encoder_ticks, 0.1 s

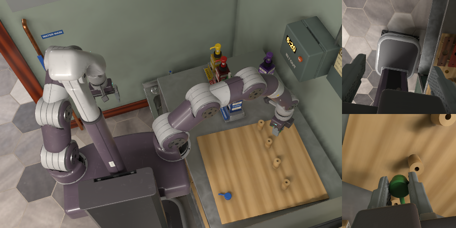R joints 80 49 28 68 -1 35 64, 143 -653 127, -1 -1 -100, -60 80 0, 28. L joints -22 29 19 103 0 28 22, 411 47 218, 0 0 -100, 0 -100 0, 94. Torso joints 824. Base. Camera -564 -153 1511, 54 -4 -84, -19 -98 -8
2956,2610,2362,2819,2041,2444,2778,28,1800,2383,2267,3225,2048,2365,2297,94,824,0,0,2048

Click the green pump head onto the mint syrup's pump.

2884,2551,2369,2864,2049,2454,2735,18,1800,2383,2267,3225,2049,2365,2296,94,824,0,0,2048
